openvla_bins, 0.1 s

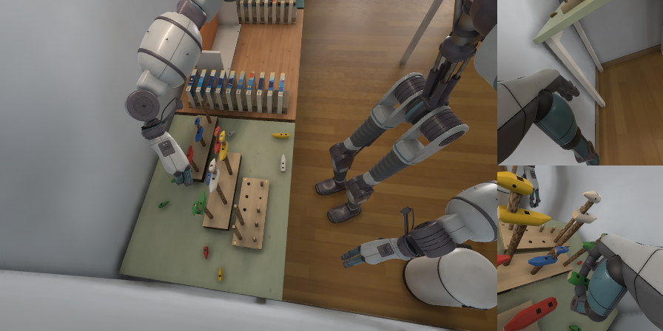R -212 38 791, -3 56 83, 53 71 -47, 8, tips 25 37 133, 27 74 135, 9 56 79. L 421 324 896, 7 46 89, 96 -28 6, 119, tips 21 14 152, 30 -130 154, 6 -130 154. Base. Camera 1627, -8 -46 -89

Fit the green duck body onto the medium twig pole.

130 106 132 126 121 116 0 128 128 128 128 128 128 128 128 128 128 128 128 128 128 128 255 128 128 128 128 128 128 128 128 128 128 128 128
